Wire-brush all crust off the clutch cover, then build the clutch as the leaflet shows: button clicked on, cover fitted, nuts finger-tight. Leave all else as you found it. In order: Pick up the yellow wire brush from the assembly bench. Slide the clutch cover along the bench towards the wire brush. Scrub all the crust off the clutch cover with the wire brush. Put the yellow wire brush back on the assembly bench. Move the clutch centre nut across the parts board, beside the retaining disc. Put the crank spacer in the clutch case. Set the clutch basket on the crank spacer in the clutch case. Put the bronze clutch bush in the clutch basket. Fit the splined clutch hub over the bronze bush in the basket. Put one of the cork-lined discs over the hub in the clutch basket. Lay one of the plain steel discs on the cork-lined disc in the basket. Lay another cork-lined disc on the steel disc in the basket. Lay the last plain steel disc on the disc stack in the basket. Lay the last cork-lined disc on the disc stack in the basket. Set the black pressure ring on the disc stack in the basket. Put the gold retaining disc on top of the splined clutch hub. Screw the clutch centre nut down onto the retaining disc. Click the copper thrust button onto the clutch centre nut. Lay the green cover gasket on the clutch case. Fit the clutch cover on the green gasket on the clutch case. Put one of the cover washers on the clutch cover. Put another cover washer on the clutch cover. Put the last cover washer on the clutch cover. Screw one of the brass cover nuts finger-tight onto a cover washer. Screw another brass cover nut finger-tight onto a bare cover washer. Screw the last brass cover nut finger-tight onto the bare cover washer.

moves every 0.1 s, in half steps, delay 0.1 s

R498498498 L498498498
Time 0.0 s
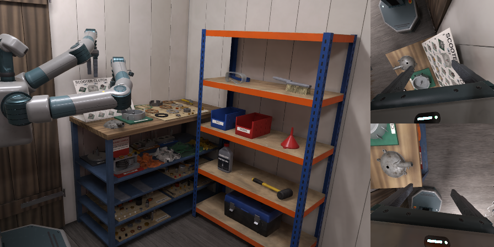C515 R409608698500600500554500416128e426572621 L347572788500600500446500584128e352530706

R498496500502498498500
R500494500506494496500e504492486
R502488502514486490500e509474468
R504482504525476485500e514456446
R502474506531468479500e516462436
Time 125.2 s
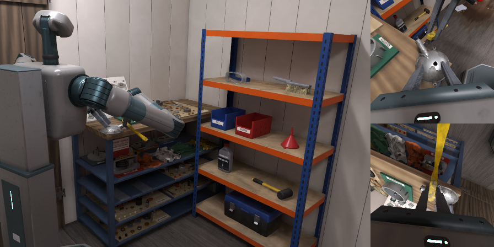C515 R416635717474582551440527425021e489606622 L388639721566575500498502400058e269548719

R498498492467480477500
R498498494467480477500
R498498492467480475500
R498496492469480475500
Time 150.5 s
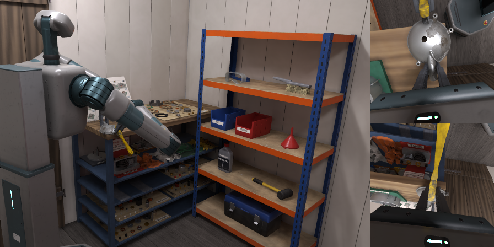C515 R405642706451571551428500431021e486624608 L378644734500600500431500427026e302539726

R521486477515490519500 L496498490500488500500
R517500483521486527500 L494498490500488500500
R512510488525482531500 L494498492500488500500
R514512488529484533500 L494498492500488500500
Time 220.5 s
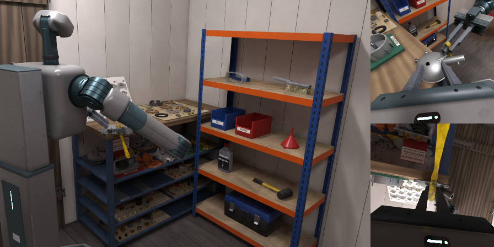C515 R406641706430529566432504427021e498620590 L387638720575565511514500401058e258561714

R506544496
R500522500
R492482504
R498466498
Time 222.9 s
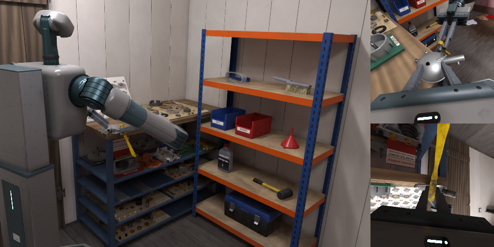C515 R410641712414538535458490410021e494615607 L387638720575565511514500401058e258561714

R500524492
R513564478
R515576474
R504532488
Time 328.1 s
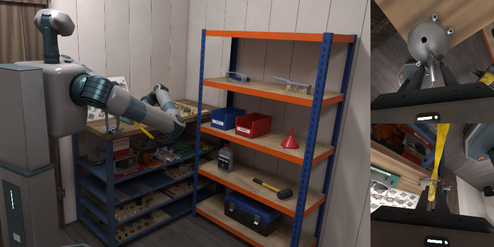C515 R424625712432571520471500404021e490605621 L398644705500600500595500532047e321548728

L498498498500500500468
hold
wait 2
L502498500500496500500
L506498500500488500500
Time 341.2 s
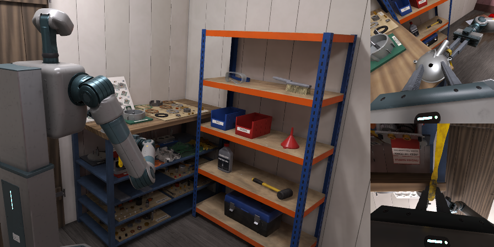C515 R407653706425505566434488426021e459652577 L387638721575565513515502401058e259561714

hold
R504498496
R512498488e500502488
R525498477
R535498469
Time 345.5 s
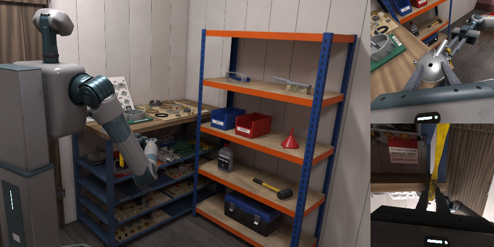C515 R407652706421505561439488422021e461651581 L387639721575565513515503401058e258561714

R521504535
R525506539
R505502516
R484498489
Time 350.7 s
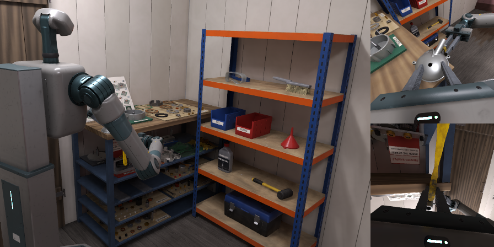C515 R410652711417505555445488417021e463648590 L387639722575565514515504401058e258562714

R484498487
R503502516
R517504535
R521504539
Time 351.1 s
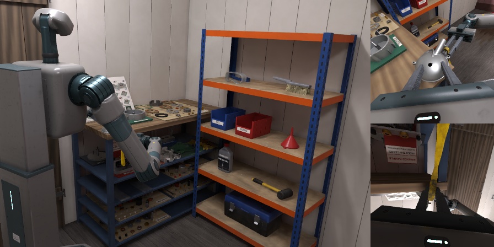C515 R409652709416505554446488417021e462648587 L387639722575565514515504401058e258562714

R503502516e493498518
R486498490
R473494469
R469494465
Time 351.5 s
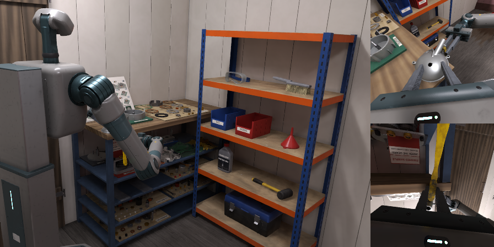C515 R410652711416505555445488417021e462648590 L387639722575565514515504401058e258562714

R484498487
R504502514
R517504535
R521506539
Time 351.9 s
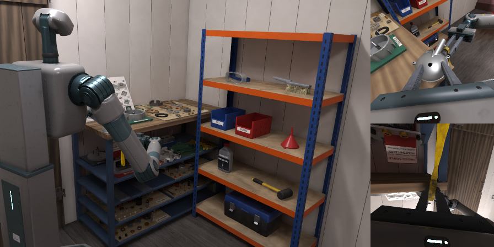C515 R409652709416505554446488417021e462649587 L387639722575565514515504401058e258562714

R505502516
R486498488
R473494469
R469494465
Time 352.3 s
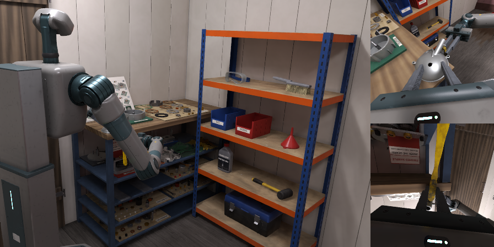C515 R410652711416505555445488417021e462648590 L387639722575565514515504401058e258562714

R486498488
R504502514
R519504535
R521504539
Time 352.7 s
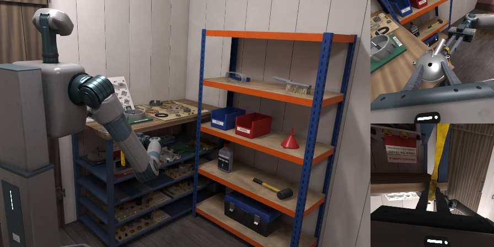C515 R409652709416505554446488417021e462649587 L387639722575565514515504401058e258562714

R505500516
R486498488
R473496469
R469494465 L502530490
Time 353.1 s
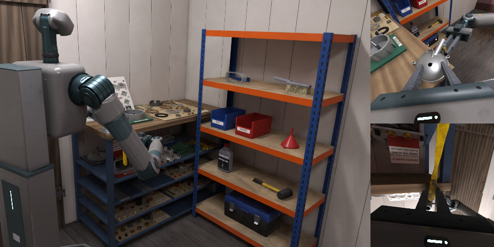C515 R410652711416505555445488417021e462648590 L387639722575565514515504401058e258562714

R484498487
R504502514
R519504535
R521504539
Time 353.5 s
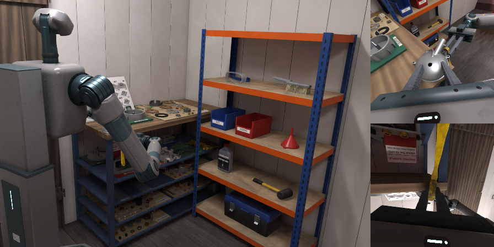C515 R409652709416505554446488417021e462649587 L387639722575565514515504401059e258562714

R505500516
R486498488
R473496469
R471494465
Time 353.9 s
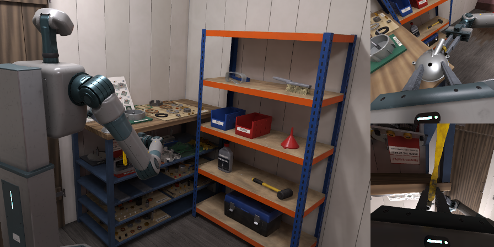C515 R410652711416505555445488417021e463648590 L387639722575565514515504401058e258562714

R486498488
R504502512
R507502520
hold
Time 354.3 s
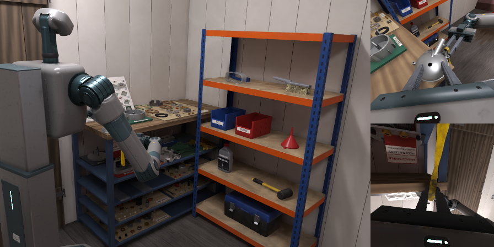C515 R409652709416505554446488417021e462649587 L387639722575565514515504401059e258562714

hold
hold
R506500496
R512498490498502498500
R514496486496508488500
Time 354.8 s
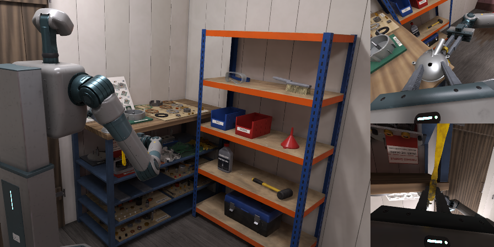C515 R410652710416505554446488417021e463648589 L387639722575565514515504401058e258562714

R511494484495514480500e529494465
R502492486493518474500
R498490488493520472500
R496488490493520470500
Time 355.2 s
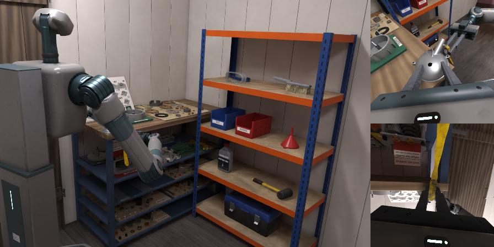C515 R411651708421516560439492422021e468647583 L387639722575565514515504401059e258562714

R496488488493520470500
R496486488493520470500
R496488490493520470500
R492490500493516478500
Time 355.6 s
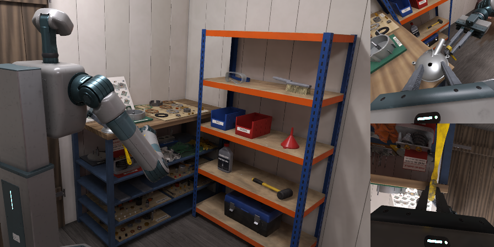C515 R410650705435533568428501430021e474644579 L387639722575565514515504401059e258562714

R490496510494510486500
R487498516
R490504514
R500518504
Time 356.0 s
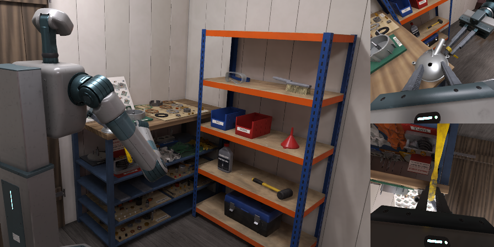C515 R408648706444542571424507436021e472645581 L387639722575565514515504401058e258562714

R506530496
R502516500500502498500 L502530490
R492488508
R483464517
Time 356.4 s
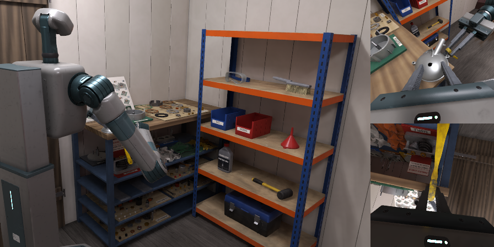C515 R409651706444541572424508436021e472645580 L387639722575565514515504401059e258562714

R481460519
R490486510
R500518500
R508540492
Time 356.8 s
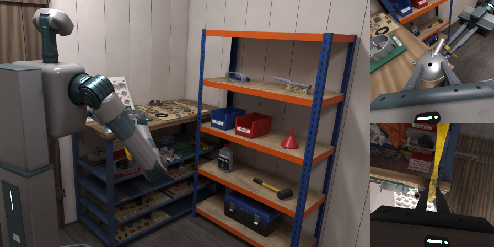C515 R407645708445543572423508436021e471645584 L387639722575565514515504401059e258562714

R512548490498500500500
R502522498
R492490510
R483466517
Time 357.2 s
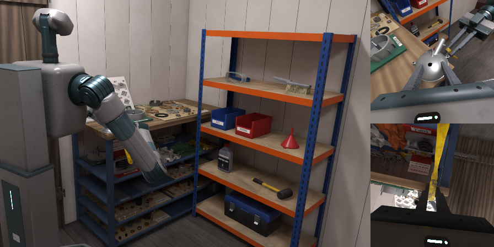C515 R409651706444541572423508436021e471645580 L387639722575565514515504401059e258562714

R481460519
R490486510
R500516500
R508540492
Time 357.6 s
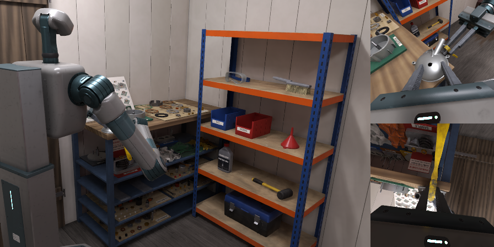C515 R407645708445543571423508436021e471645584 L387639722575565514515504401059e258562714

R510548490
R502522498
R490490508
R481466515
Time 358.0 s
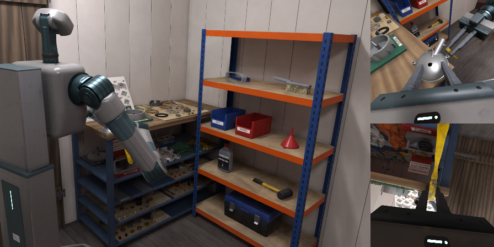C515 R409651706444541572423508436021e471645580 L387639722575565514515504401059e258562714

R479460517
R488486510
R500516500
R508542492
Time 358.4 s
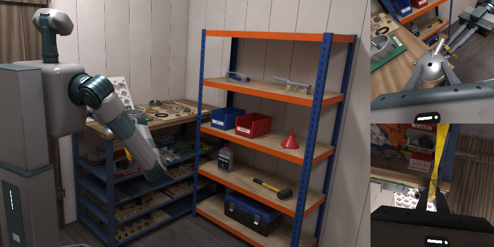C515 R407645708445543572423508436021e471645584 L387639722575565514515504401059e258562714

R510550490
R502522498
R490490508
R481466515
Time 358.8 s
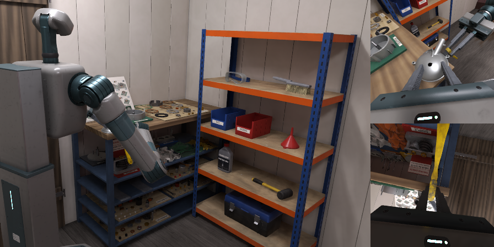C515 R409651706444541572423508436021e471645580 L387639722575565514515504401059e258562714

R479460517
R488486510
R500516500
R508540492
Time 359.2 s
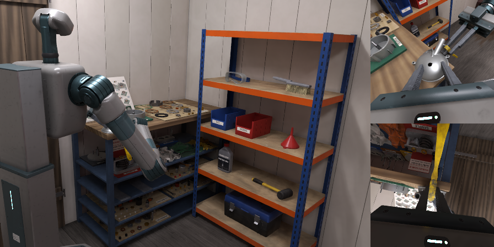C515 R407645708445543572423508436021e471645584 L387639722575565514515504401059e258562714

R510548490
R502522498
R490490508
R481466515
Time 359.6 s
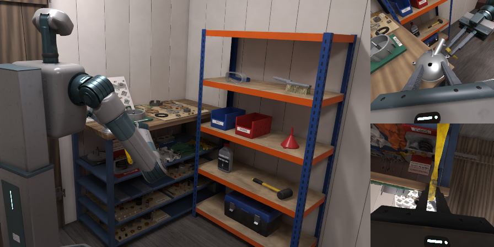C515 R409651706444541572423508436021e471645580 L387639722575565514515504401059e258562714

R479460517
R488486510
R500518500
R508542492
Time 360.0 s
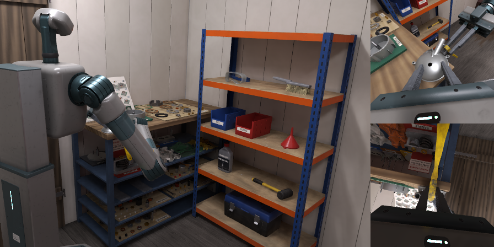C515 R407645708445543572423508436021e471645584 L387639722575565514515504401059e258562714

R510548490
R502522498
R490490508
R481466515
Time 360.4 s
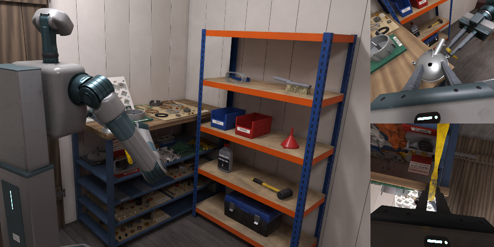C515 R409651706444541572423508436021e471645580 L387639722575565514515504401059e258562714

R477456519
R483468515
hold
hold
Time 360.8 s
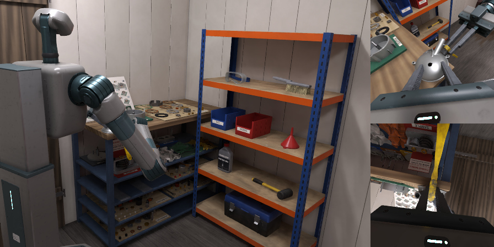C515 R407644708445543572423508436021e470645585 L387639722575565514515504401059e258562714

hold
R498498500
R504498492
R515496478
R527494467
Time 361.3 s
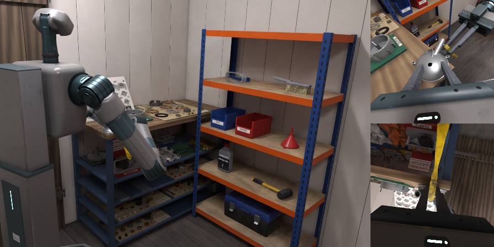C515 R407644708445543572423508436021e471645585 L387639722575565514515504401058e258562714

R529494467
R521496475
R510498486
R504500494
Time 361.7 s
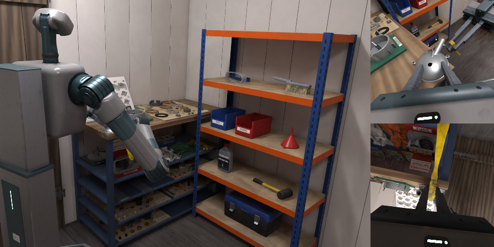C515 R411643703445543572423508436021e474643579 L387639722575565514515504401059e258562714

R502500498
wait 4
R502500500
hold
hold
R502502498506500498500
